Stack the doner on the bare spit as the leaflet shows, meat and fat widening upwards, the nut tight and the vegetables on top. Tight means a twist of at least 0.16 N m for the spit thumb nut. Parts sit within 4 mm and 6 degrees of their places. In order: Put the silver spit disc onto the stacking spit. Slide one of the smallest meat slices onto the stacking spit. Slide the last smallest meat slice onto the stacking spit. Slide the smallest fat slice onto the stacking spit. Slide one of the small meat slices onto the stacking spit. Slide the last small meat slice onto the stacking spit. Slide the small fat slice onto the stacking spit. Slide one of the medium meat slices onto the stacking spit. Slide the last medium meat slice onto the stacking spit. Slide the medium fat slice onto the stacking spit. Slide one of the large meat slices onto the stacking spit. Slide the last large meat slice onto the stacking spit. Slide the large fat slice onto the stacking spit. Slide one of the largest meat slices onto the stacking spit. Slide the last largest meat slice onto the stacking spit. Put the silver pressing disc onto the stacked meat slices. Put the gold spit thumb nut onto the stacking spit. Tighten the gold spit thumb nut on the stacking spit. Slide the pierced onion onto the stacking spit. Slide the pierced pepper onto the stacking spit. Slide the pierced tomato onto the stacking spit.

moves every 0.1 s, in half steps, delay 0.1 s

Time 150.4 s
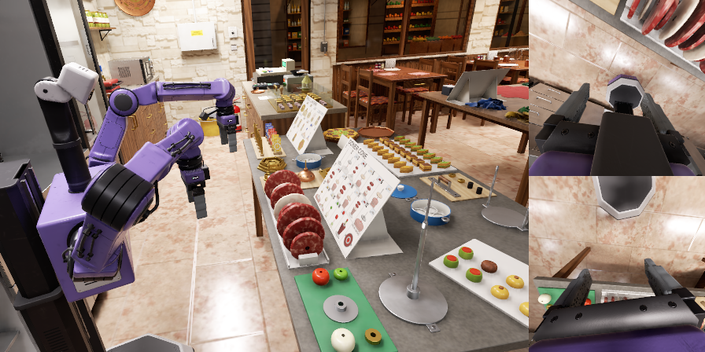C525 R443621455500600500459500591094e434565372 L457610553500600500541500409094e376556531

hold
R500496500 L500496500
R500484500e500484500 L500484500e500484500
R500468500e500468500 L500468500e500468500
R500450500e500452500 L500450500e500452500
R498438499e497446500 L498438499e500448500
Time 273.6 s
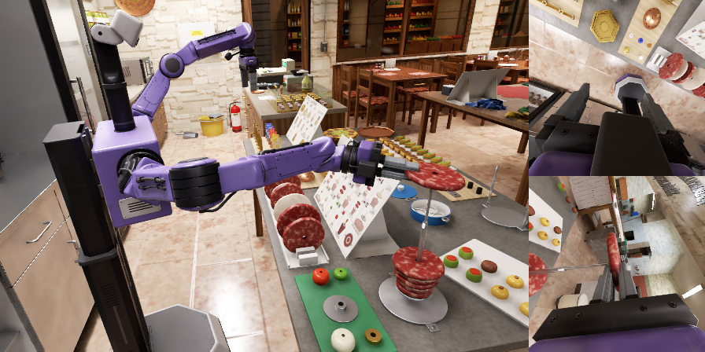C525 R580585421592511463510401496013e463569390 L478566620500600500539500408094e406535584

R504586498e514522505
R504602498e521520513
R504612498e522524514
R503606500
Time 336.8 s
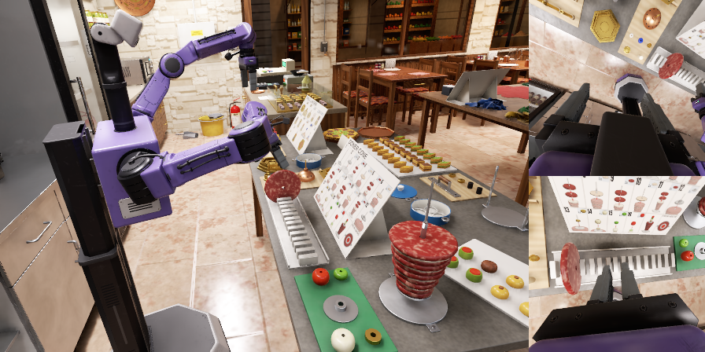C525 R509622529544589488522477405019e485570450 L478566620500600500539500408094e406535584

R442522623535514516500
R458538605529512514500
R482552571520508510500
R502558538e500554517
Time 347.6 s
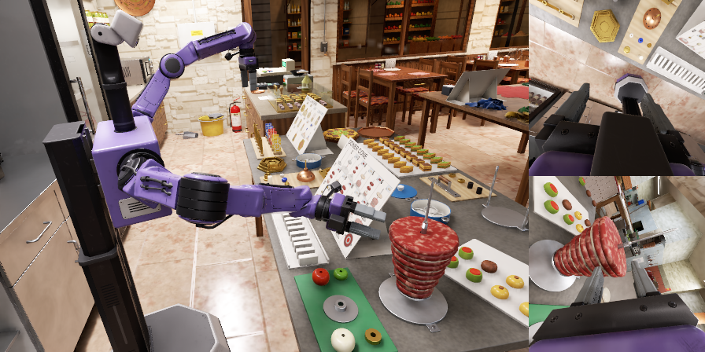C525 R564622423590517459507403476050e464577389 L478566620500600500539500408094e406535584

R470526483542518496500
R471526482544518498500
R471526482544518498500
R473526483544518498500
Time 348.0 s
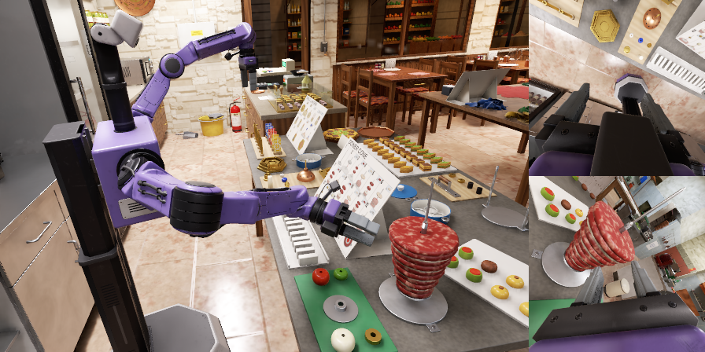C525 R559627420585526455501413452050e461580386 L478566620500600500539500408094e406535584

R473524483544518495500
R472524484542518496500
R472526484542518496500
R472526484544518498500
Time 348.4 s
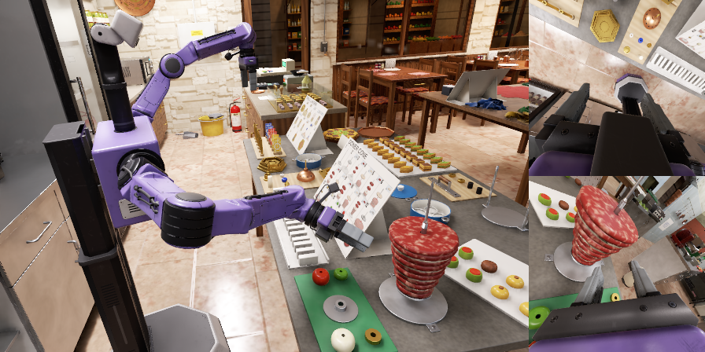C525 R554632416581538454492430429050e456586381 L478566620500600500539500408094e406535584

R472526484545518496500
R472526484544518498500
R472528484544518498500
R472530487542518496500
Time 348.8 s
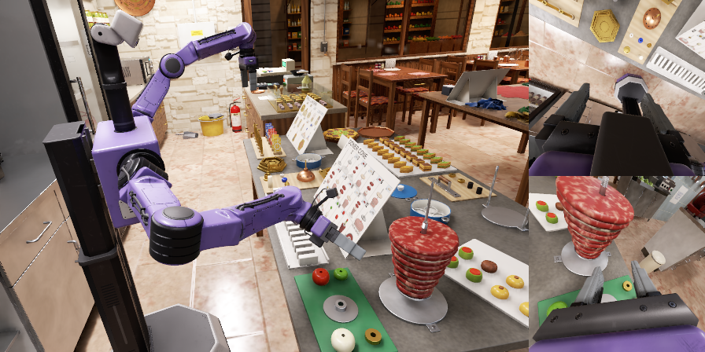C525 R549636413577548458483452414050e450592377 L478566620500600500539500408094e406535584

R472536487542518496500
R472540487542518496500
R472546487544518498500e456536485
R473552485544518498500e455536487
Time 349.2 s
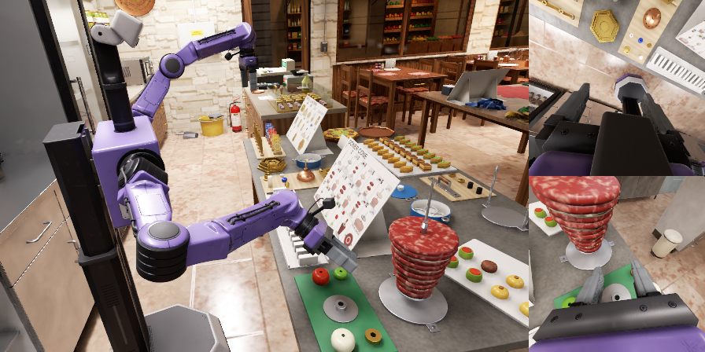C525 R545641412574556462474472408050e445596375 L478566620500600500539500408094e406535584

R475564487540516497500
R478572489532512496500
R486572495521508498500
R494562498
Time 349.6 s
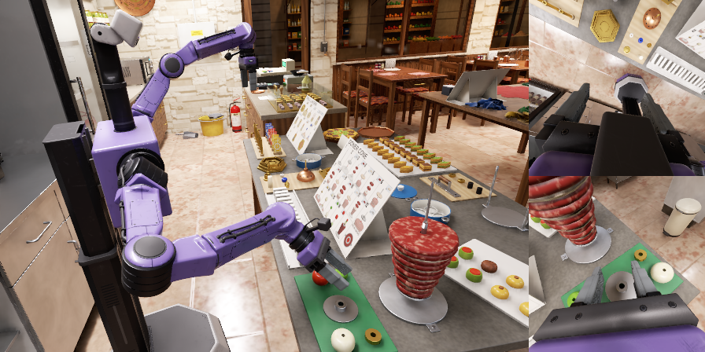C525 R541652409571563470464496407050e438602373 L478566620500600500539500408094e406535584

R498546499
R500530500
R498516499
hold
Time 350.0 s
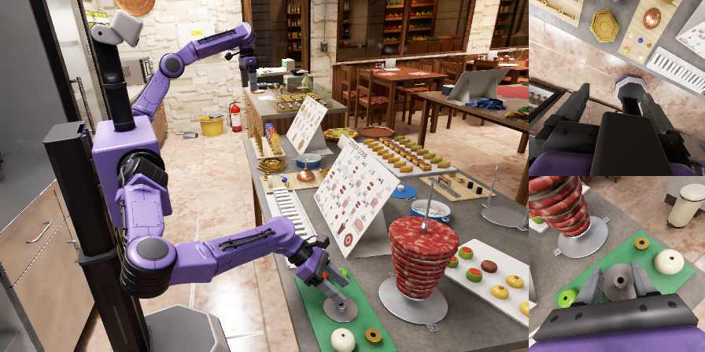C525 R540661409571564471463500407050e439602373 L478566620500600500539500408094e406535584

hold
hold
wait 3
R502500501
hold
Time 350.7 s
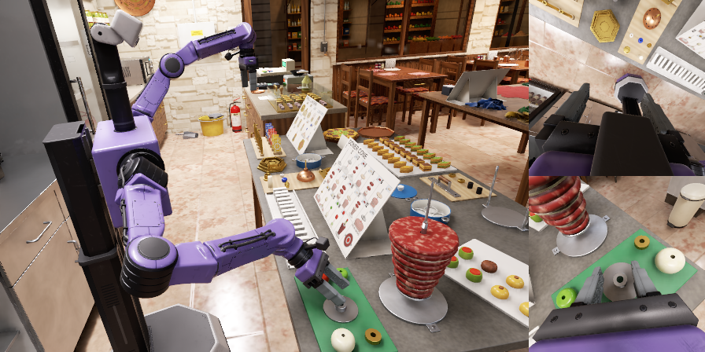C525 R540662409571564471463500407050e438602373 L478566620500600500539500408094e406535584

hold
hold
hold
R501510498
R501520496
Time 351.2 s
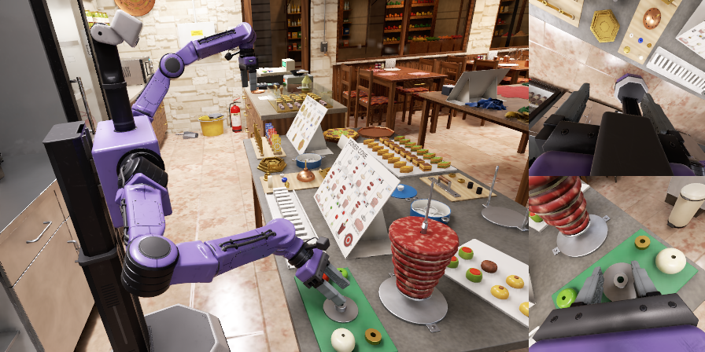C525 R540662409571564471463500407050e439602373 L478566620500600500539500408094e406535584

R502532497
R501538498
R500536500
R500528500
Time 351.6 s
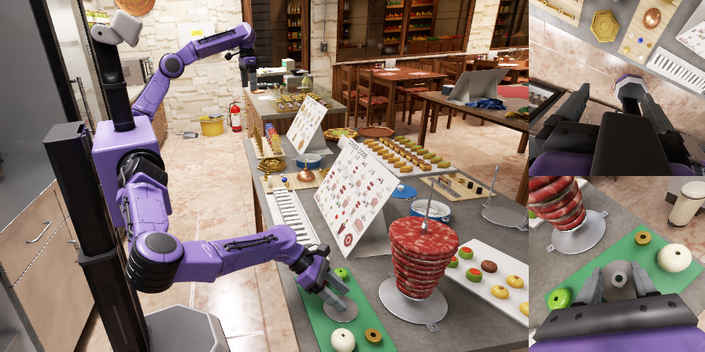C525 R540667409571564471463500407050e441600374 L478566620500600500539500408094e406535584

R500516500
hold
hold
R500500500500500500460
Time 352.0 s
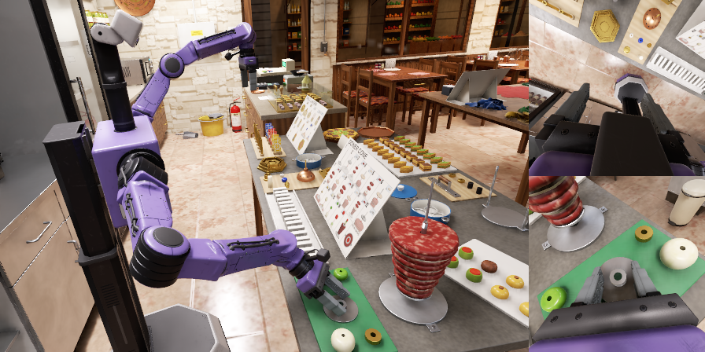C525 R540670408571564471463500407050e444598375 L478566620500600500539500408094e406535584

R500500500500500500460
R500500500500500500460
R500500500500500500472
hold
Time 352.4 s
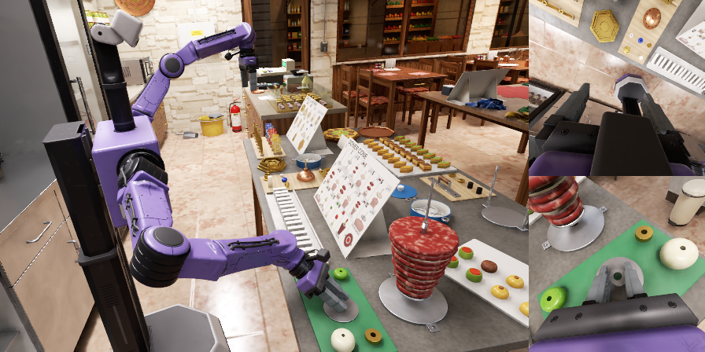C525 R540670409571564471463500407027e444598375 L478566620500600500539500408094e406535584

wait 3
R498486499
R498468499
R502438501
R504412501
R513390502502500501500
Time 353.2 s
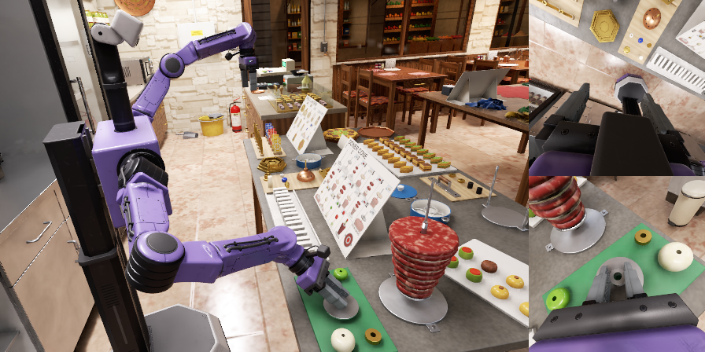C525 R540666408571564471463500407027e441601374 L478566620500600500539500408094e406535584

R520378503
R529370504
R532368504500500503500
R534366505
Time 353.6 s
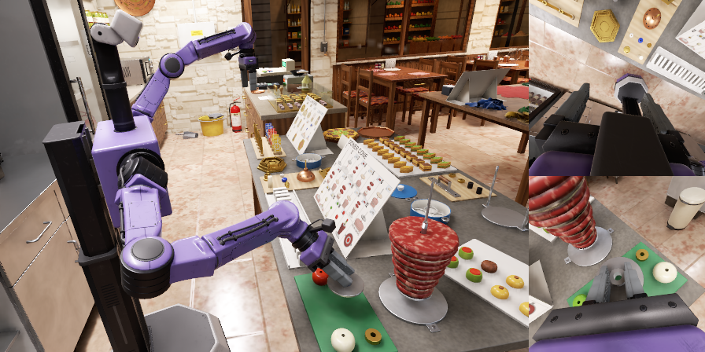C525 R544643409571565472463500407027e439601373 L478566620500600500539500408094e406535584

R535368506502500504500
R539370511
R547372514500502503500
R555378523
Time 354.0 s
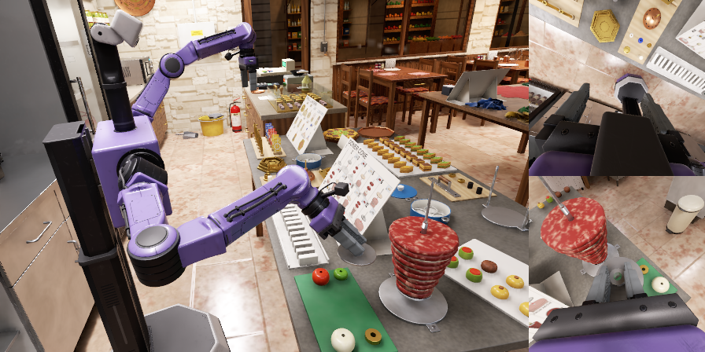C525 R550621410569567473463500407027e447593376 L478566620500600500539500408094e406535584

R563382529
R570390536502500501500
R575394540
R574400542
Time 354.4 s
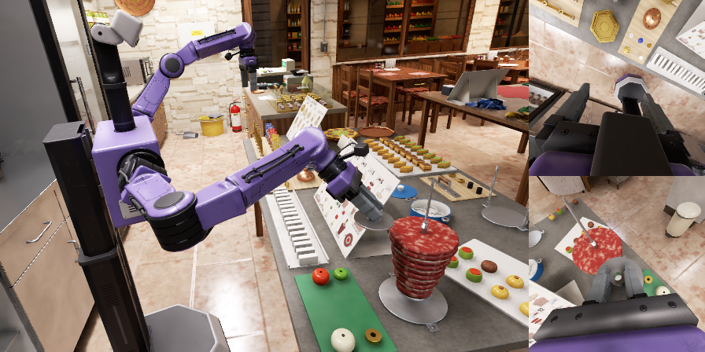C525 R561601415568568472462500407027e458576384 L478566620500600500539500408094e406535584

R570406539500498500500
R554426532
R538448523
R520474510
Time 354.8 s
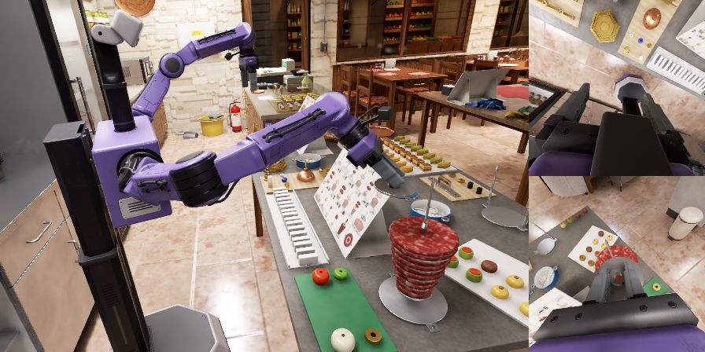C525 R572587421567569473463500407027e465566393 L478566620500600500539500408094e406535584

R509488502
hold
hold
hold
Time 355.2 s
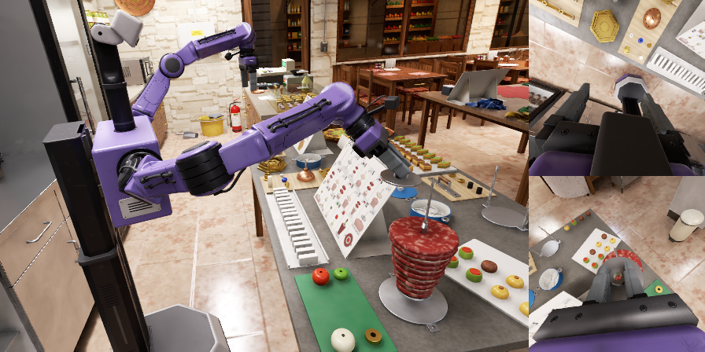C525 R574584422568569473463500407027e466564396 L478566620500600500538500408094e406535584

hold
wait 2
R510492497
R522484494
R539482487
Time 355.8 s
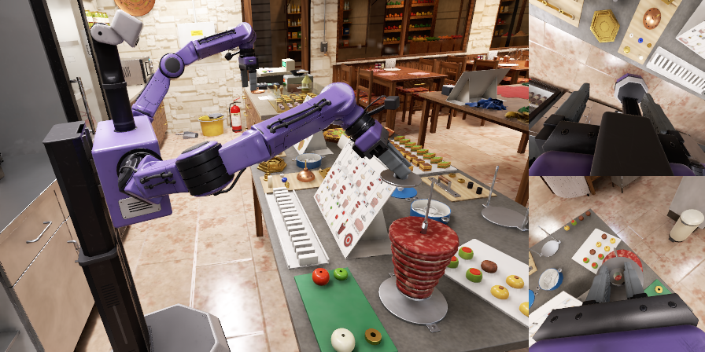C525 R575584422568569473463500407027e466564396 L478566620500600500539500408094e406535584

R553486479
R562494476
R563498475
R550502479
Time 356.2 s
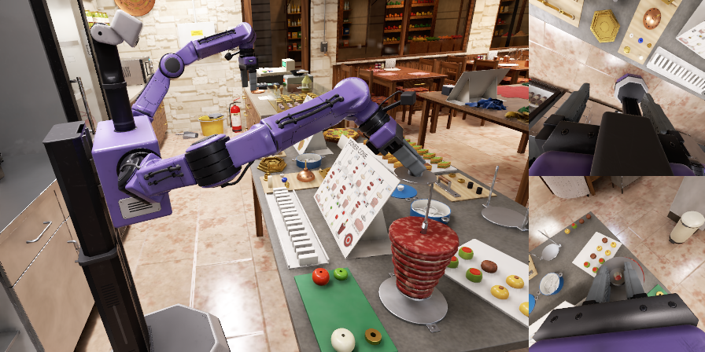C525 R583582419567569473463500407027e470563402 L478566620500600500539500408094e406535584

R535504486
R518510493
R508516496
R501522498500500500500
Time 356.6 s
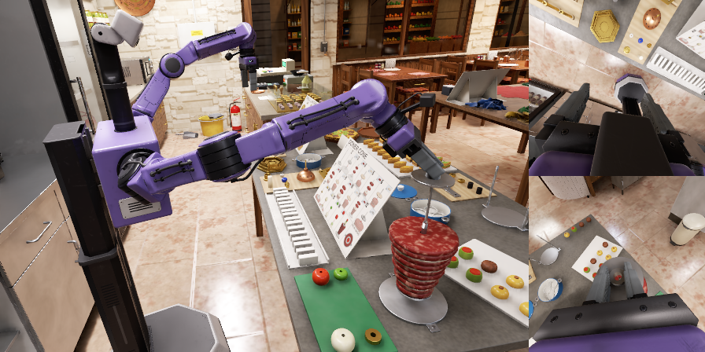C525 R590583416568569473463500407027e474564408 L478566620500600500538500408094e406535584

R498530499
R500550500
R503570500
R504596498
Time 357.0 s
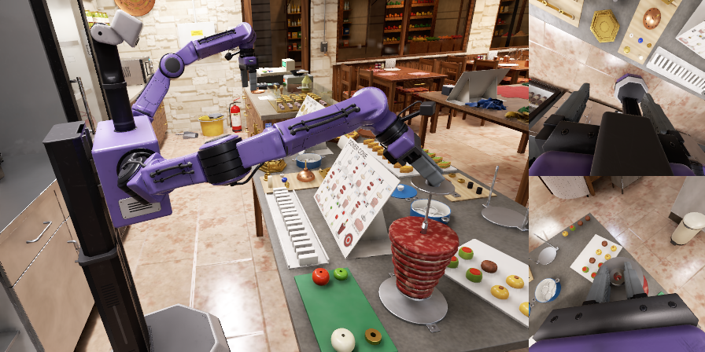C525 R590589416567569473463500407027e474566406 L478566620500600500539500408094e406535584

R504610498
R501606498
R500590500
R500566500
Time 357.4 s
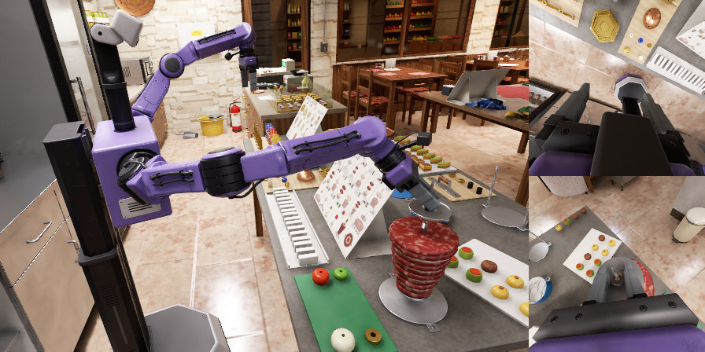C525 R591605416567569473463500407027e475571403 L478566620500600500539500408094e406535584

R500548500
R500538500500500497500
R500530500499500494500
R498524499496500492500
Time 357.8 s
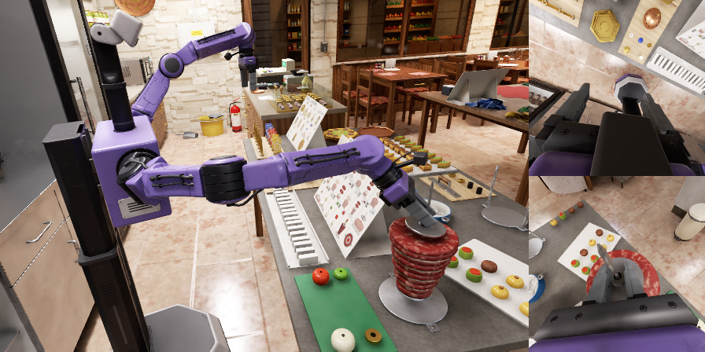C525 R590615416567569473463500407027e475574402 L477566620500600500539500408094e406535584

R498518499495500489515
R497510500
hold
hold
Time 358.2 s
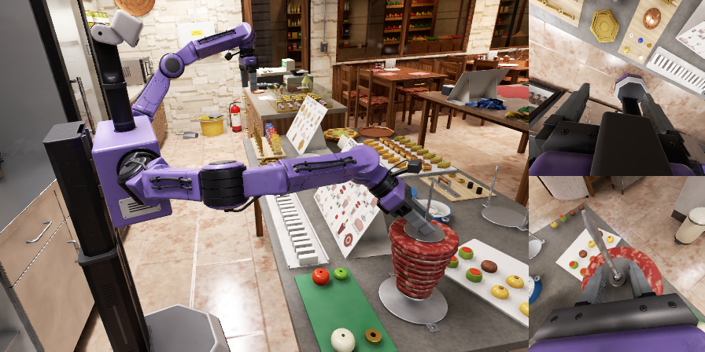C525 R590618416571565472463500407042e474576400 L478566620500600500539500408094e406535584

hold
R500500500
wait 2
R486494505
R471488513
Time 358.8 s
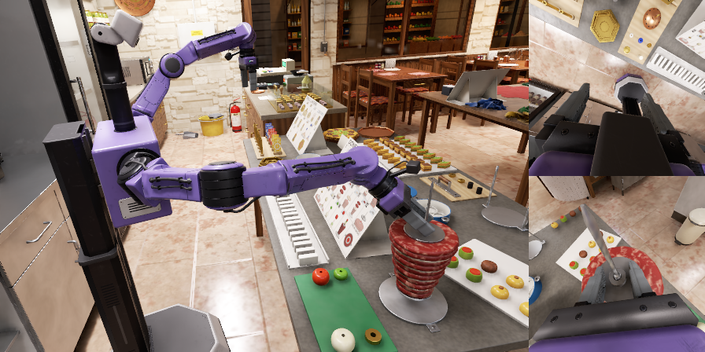C525 R590618416571564472463500407042e474576400 L478566620500600500539500408094e406535584

R443480523
R425476527
R418482517500498500500
R425500497500494500514
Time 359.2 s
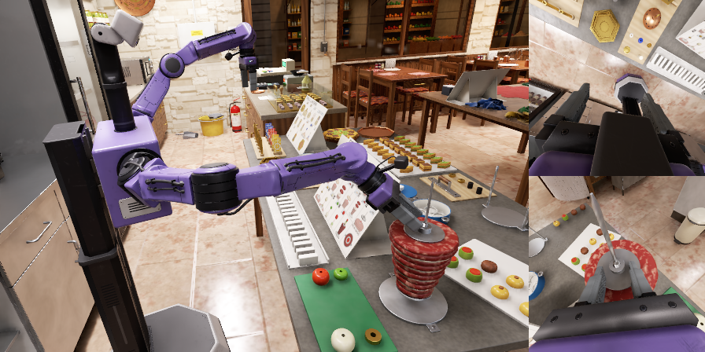C525 R582616419571564472463500407042e470575395 L478566620500600500538500408094e406535584

R434528462500486500500
R444554431499480502500
R445570410500476503500
R447578404502474501500
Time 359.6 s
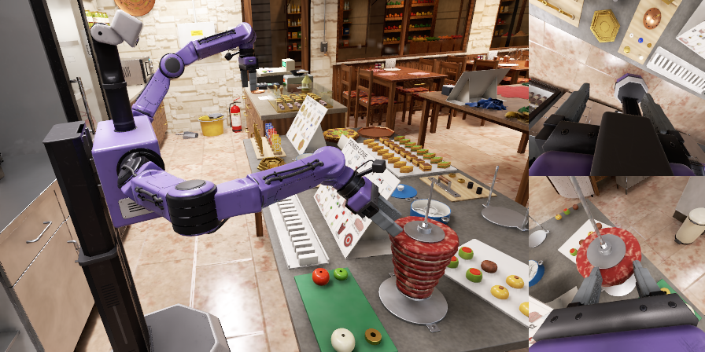C525 R571618415573564476469500405056e459581384 L478566620500600500539500408094e406535584

R444590404500474503500
R450598406499476502500
R455606412499478502500e415564475
R458608425500480500500
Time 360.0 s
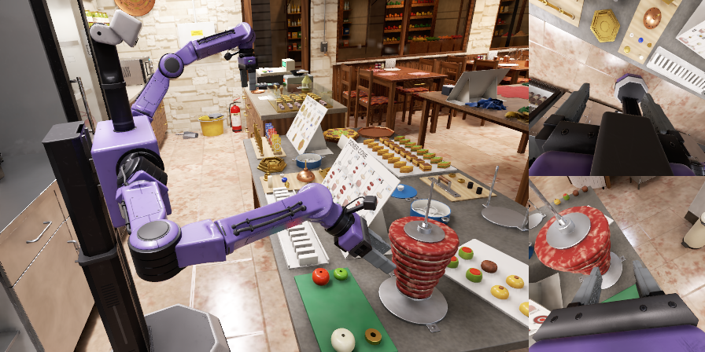C525 R561631400576564488484500401056e442597374 L477566620500600500539500408094e406535584

R462612440500482500500
R470612456500486500500
R483602473
R492582487
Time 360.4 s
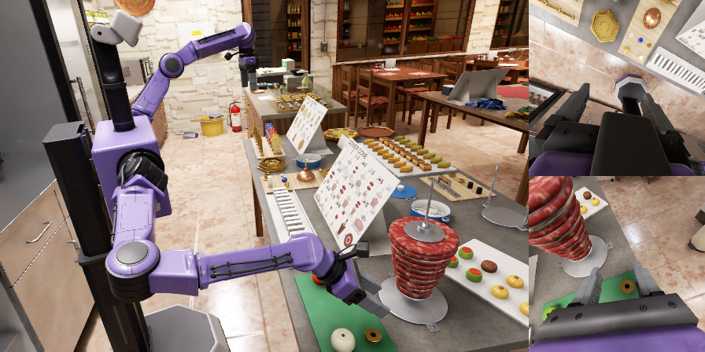C525 R555653388576564497496500400056e432604372 L478566620500600500539500408094e406535584

R498554496
R498530499
R499512502
hold
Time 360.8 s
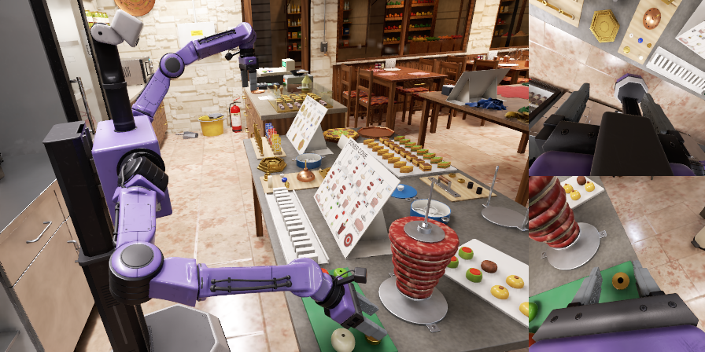C525 R554662386576564497497500400056e433605372 L478566620500600500539500408094e406535584

R500502500
hold
hold
R501508498
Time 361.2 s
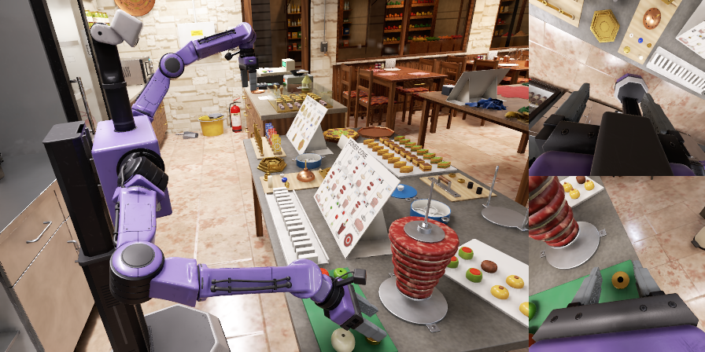C525 R554663386576565497496500400056e433605372 L478566620500600500539500408094e406535584

R500518497
R501532496
R500540497
R501538498
